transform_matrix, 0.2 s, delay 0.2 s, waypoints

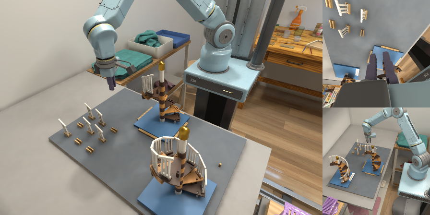R 574 -201 195, -1 -1 -100, -87 -49 1, 14. Base. Camera 939 286 566, -63 -45 -64, -57 82 -1
matrix: 0.491 -0.871 -0.006 0.574 -0.871 -0.491 -0.011 -0.201 0.007 0.011 -1.000 0.195; gripper: 0.014
base: 0.000 0.000 0.000

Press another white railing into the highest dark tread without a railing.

matrix: 0.021 -1.000 -0.006 0.634 -1.000 -0.021 -0.019 -0.246 0.019 0.007 -1.000 0.118
